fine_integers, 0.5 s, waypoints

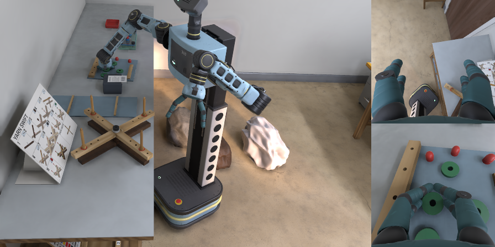R 237 -694 35, -31 -64 -71, -90 43 0, 0, tips 19 -6 130, 19 7 130, -19 29 130, -19 -31 131. L 402 470 436, 42 24 -88, 73 -67 16, 112, tips 19 66 131, 19 -66 131, -19 -66 131, -19 66 131. Base. Camera 1009 1275 1196, -48 -63 -61, -83 55 7
23694,-69410,3458,12923,-20531,5316,0,1875,-632,13003,1857,748,12993,-1857,2884,13042,-1857,-3074,13056,40189,47003,43562,-27207,-12651,-7657,11170,1857,6610,13105,1857,-6605,13106,-1857,-6606,13105,-1857,6613,13102,0,0,0

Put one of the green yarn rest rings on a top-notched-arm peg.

23724,-69450,5204,12923,-20531,5319,26,1875,-496,12920,1857,553,12904,-1857,2470,12975,-1857,-2628,12969,40167,46928,43614,-27207,-12655,-7680,11170,1857,6610,13105,1857,-6605,13106,-1857,-6605,13105,-1857,6613,13102,-3,1,1
